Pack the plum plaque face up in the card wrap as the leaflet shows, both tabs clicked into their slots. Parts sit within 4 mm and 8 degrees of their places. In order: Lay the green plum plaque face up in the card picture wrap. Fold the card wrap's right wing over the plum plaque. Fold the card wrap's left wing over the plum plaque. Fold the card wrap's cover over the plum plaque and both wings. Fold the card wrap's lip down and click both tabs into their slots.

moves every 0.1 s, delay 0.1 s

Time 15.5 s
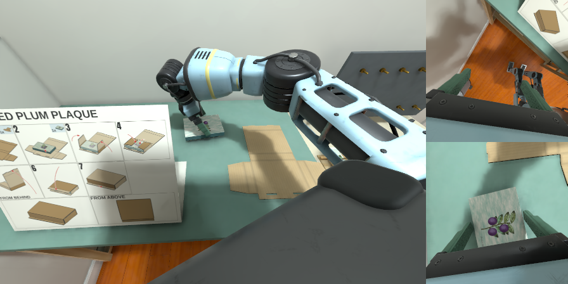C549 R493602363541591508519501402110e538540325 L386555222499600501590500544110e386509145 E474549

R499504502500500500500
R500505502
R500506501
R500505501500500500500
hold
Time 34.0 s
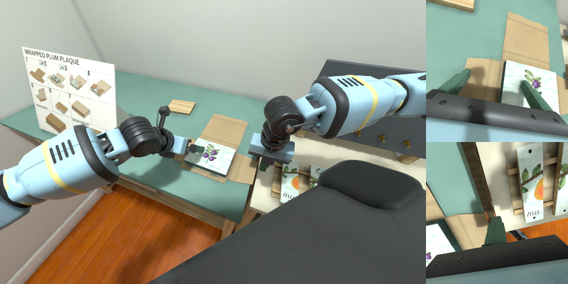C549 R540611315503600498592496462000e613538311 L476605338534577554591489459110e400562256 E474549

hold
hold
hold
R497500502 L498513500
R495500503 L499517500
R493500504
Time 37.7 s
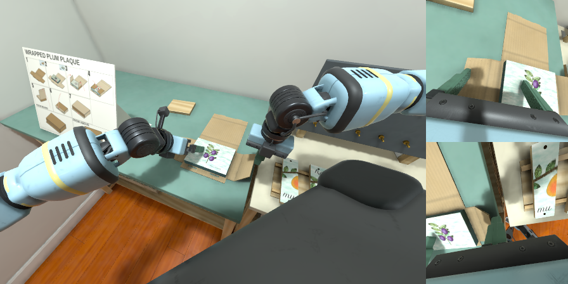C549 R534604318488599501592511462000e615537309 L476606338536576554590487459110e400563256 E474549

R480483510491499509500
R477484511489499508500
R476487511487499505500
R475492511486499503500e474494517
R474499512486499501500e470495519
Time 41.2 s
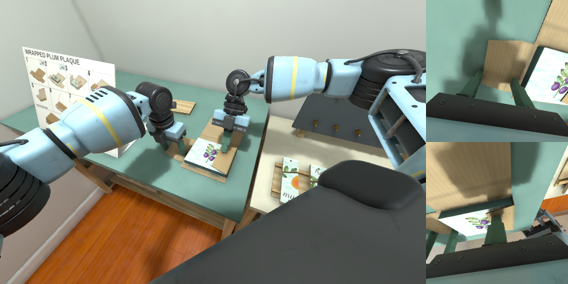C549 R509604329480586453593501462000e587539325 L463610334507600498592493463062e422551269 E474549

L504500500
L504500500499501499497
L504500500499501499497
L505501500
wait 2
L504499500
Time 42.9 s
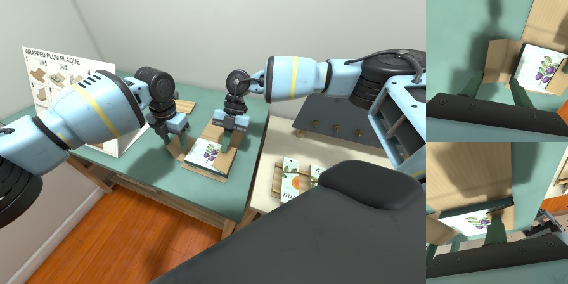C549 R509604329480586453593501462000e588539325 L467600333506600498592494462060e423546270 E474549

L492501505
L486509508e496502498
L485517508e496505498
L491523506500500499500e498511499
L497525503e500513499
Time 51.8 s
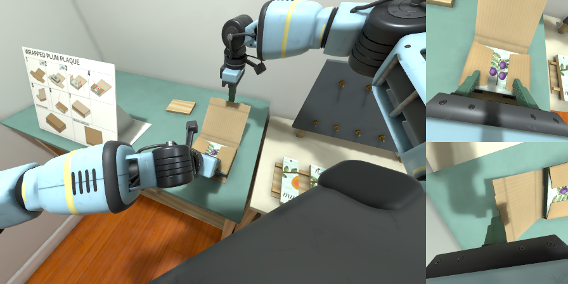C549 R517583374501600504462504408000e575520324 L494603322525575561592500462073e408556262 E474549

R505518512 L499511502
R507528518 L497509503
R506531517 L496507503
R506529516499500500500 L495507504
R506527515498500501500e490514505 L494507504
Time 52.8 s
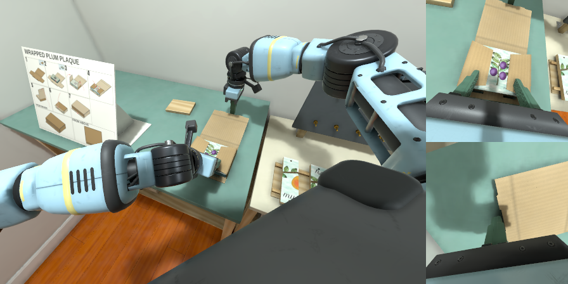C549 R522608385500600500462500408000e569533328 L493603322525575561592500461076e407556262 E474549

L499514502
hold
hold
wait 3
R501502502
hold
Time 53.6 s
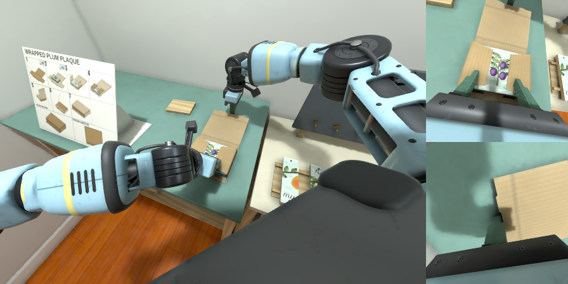C549 R522610385500600500462500408000e569535328 L493603322526575561592500461076e407556262 E474549

hold
hold
R498502499
R497500496499500500500
R498488496498500500500
R498475496496500501500
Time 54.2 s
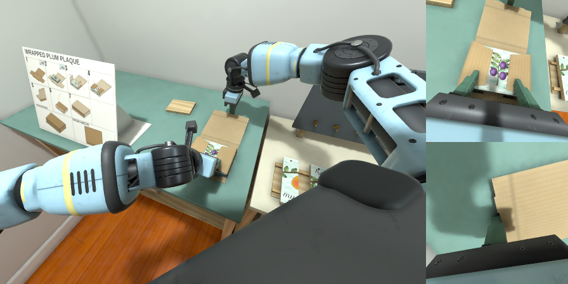C549 R521610384500600500462500408000e569535328 L493603322526575561592500461076e407556262 E474549

R497468493494499502500
R496467491494499503500
R495468488493500503500
R494469485491500503500
R493471483489500504500 L498512502
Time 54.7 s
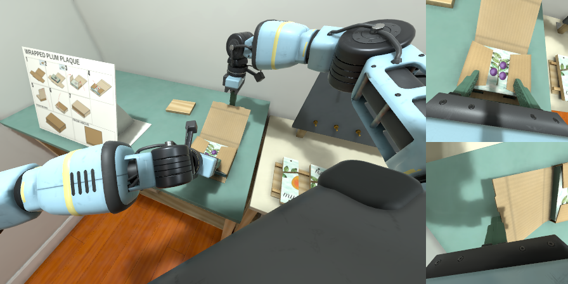C549 R519593379496599490462489408000e571529327 L493603322526575561592500461076e407556262 E474549

R491473480488500505500e500492498 L498511502
R489477475486500506500e500494499 L497509502
R487480470485500506500e501497500 L496507503
R485486466485500506500e505499499
R484493463485500506500 L495507503
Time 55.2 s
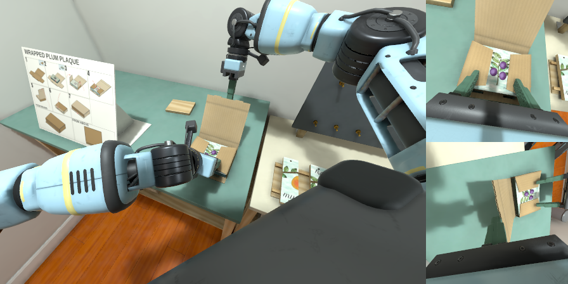C549 R514579366486594467464465413000e571525326 L493603322525575561592500461076e407556262 E474549

R483500460486500505500
R483507459489500504500
R484512462493500503500 L497509502504499499500
R486521466496500501500 L498510502509499496500
R488518473 L498511501510499495500
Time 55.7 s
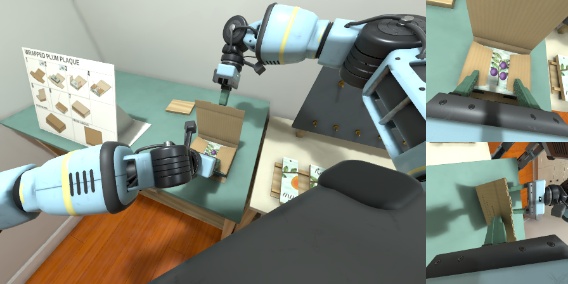C549 R505579344478583449469444423000e576528326 L493603322526573563592500462076e406557261 E474549

R490515478499500500500 L498513501510500495500
R491517481 L498513500510500495500e493523488
R492519482 L497513500509499496500e495521489
R493520483 L498513500504499498500
R494520485 L498512499
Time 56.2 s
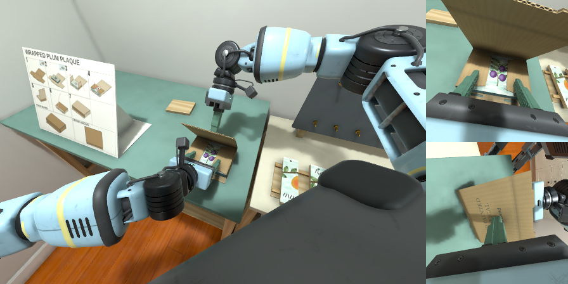C549 R499588331478582447469442424000e578531326 L493603322533552579592500462076e402568255 E474549

R495518489e498502501 L495506493
R497515493 L490499485
R498513496 L485498473495500502500
R499514498 L483498464494500502500
R500514500 L484497466491499504500e485485493
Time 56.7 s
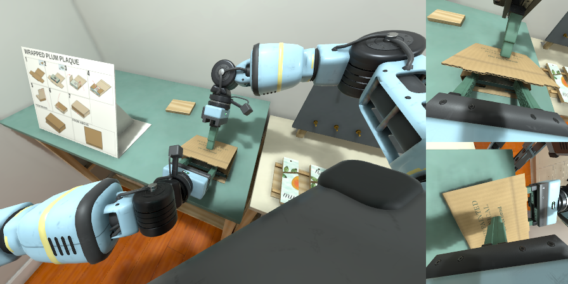C549 R497596324478582447469442425000e578533326 L489602314533553578592500462077e397568251 E474549

R500514501 L488497474487499506500e492477502
R501513503 L494498487487500506500e500478507
R501511504 L499499498489500505497e505481510
R501507504 L501499502488500505500
R502503505 L502498502485500506497
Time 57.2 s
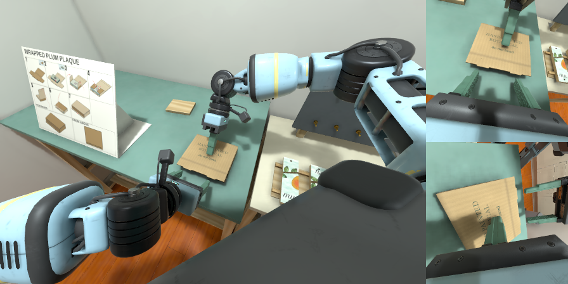C549 R497602324478581446469442425000e577536327 L485601302527570566593500462076e394559252 E474549

R502503506 L501498503484500507500
R502503506 L502499504484500507500
L503501506484500507500
L504503507485500507500
L503503507487500505500
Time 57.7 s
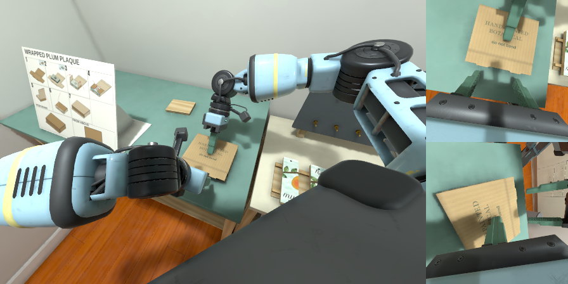C549 R497602326478581446469442425000e577536327 L486600304517589542593500462073e403549260 E474549

L503503506490500503500
L501501504495500502500
hold
hold
hold
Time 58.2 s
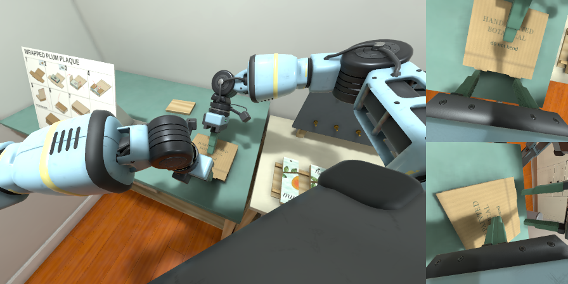C549 R497602326478581446469442425000e577536327 L487601307512595529593500462073e409547264 E474549

hold
L500501500
hold
hold
L500500500
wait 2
L501502503495500502500
R501503503 L503505506491500504500
R501504503 L504505508489500505500
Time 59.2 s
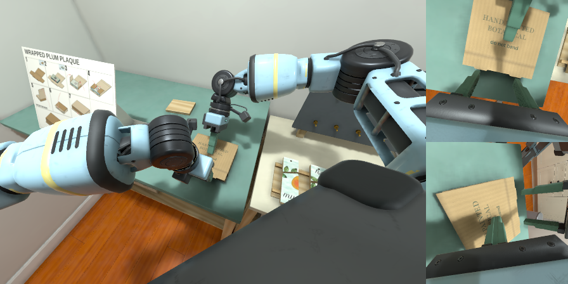C549 R497602326478581446469442425000e577536327 L487601307511596526592500462073e410547264 E474549

L503505508490500504500e520496509
R501505502 L502507505494499502500
L500510502
R501506502 L499512500
R501507502 L499514500
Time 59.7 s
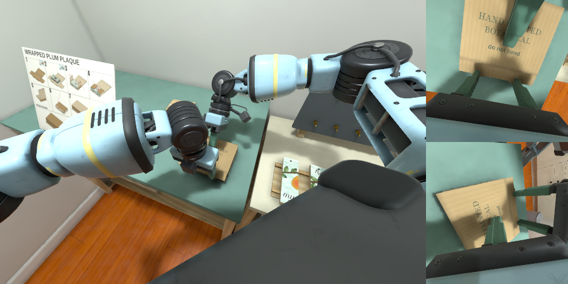C549 R497603326478581446469442425000e577536327 L489604310506599513593499463072e417547268 E474549

L500517501
R501507502 L500517501
R501508502 L500514504
L501510506
R500508502 L502508508
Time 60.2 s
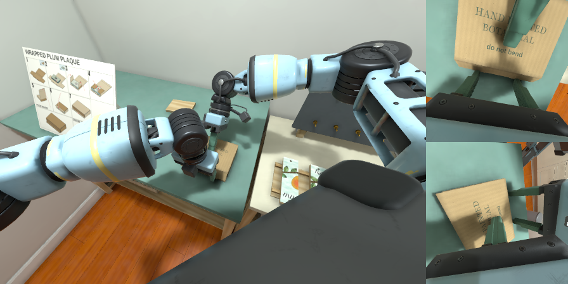C549 R497603326477581446469442425000e577537327 L489609310506599513593499462073e418550268 E474549

R500508501 L503504510
R500509498 L503504511
R499510495 L503504511
L503503513502500500500
R498511494 L504503515
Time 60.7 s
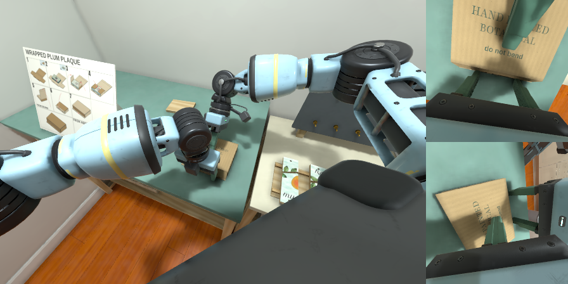C549 R497603327477582448469443424000e577537328 L490610312505599511593499462073e420550269 E474549

L504503513
R499513494 L504503514
L504503514
L503502512
L502502510
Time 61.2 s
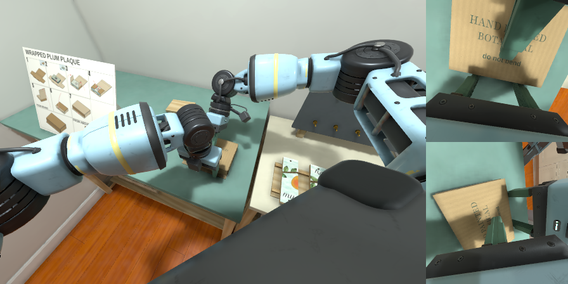C549 R497603327477582448469443424000e577536327 L491610315504599510593500462073e423551270 E474549

R500501501500500500510 L500500501500500500500
R500501501500500500505
hold
hold
hold
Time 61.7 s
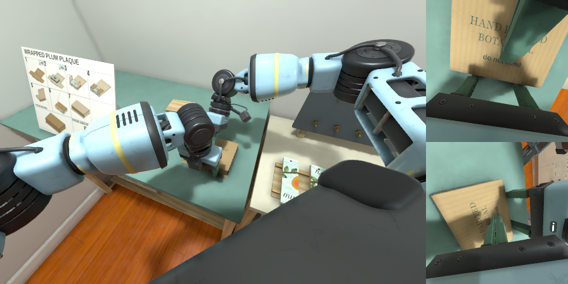C549 R497602326477582447469443424000e577536327 L491610315504599510593500462073e423551269 E474549

R500501501 L496497491502500499500
R501497503 L493492483503500499500
R502490507 L491480481
R505483512501500500516 L492469482501500500515
R508481514503500499500 L494461487
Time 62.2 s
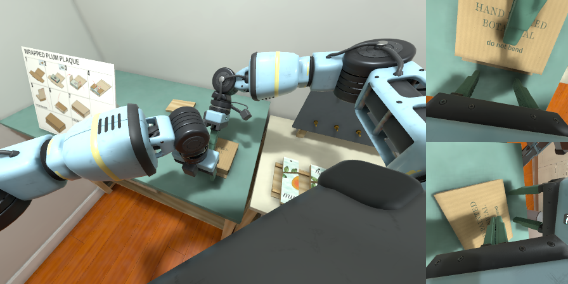C549 R498600327477582448469443424000e578535326 L488606309505599513593500462073e417548267 E474549

R510480515505500497531 L497458492500500500527e493476497
R510482514507500496500 L499463496e497477498
R510484513509500496530 L500472499e500484499
R511485512510500496500 L500485500e502490500
R511486512509500496531 Le501496500
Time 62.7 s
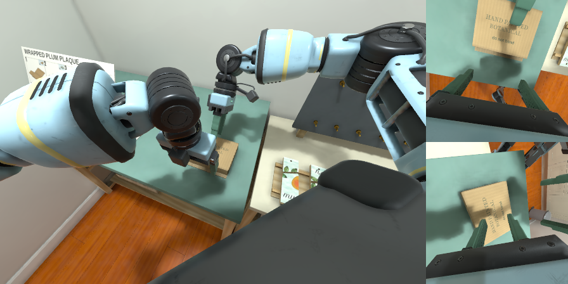C549 R503590335481588457466453418052e580528325 L487585305505599514593500462100e414537266 E474549

R510486512509499496500
R510486512509499495526
R510486511508500496500
R508488509507500497500
R505494505504500498500
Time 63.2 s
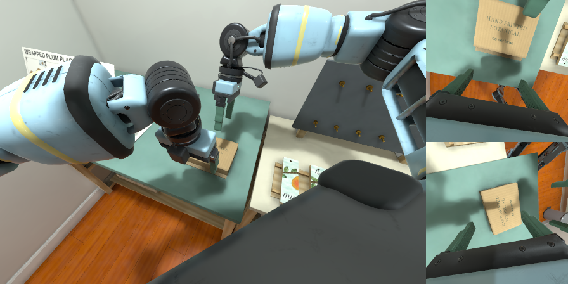C549 R508582342488595473464470412101e583522323 L487585305505599514593500462100e414536266 E474549

hold
L500500501
R500500500
hold
hold
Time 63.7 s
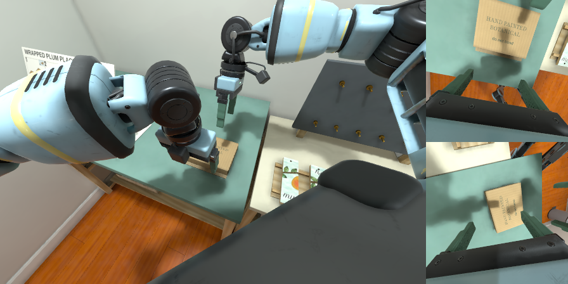C549 R510580343490597476463474411101e583520322 L487585305505599514593500462100e414536266 E474549

hold
R500499499 L500500499
hold
hold
hold
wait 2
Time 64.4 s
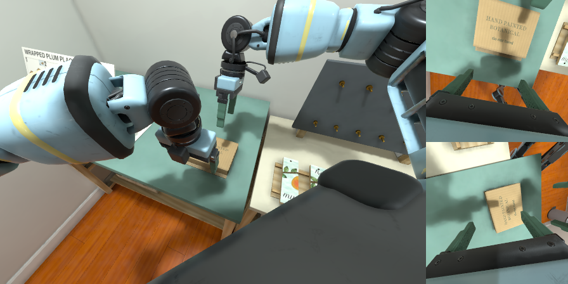C549 R510580343490597476463474411101e583520322 L487585305505599514593500462100e414536266 E474549

hold
hold
hold
hold
hold
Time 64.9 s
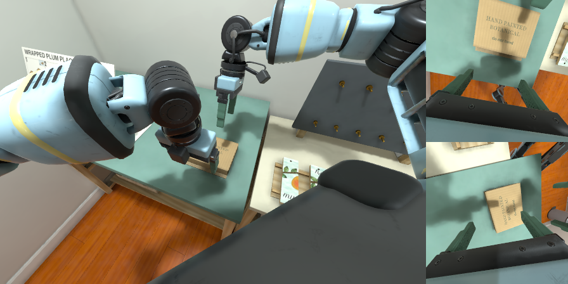C549 R510580343490597476463474411101e583520322 L487585305505599514593500462100e414536266 E474549

done
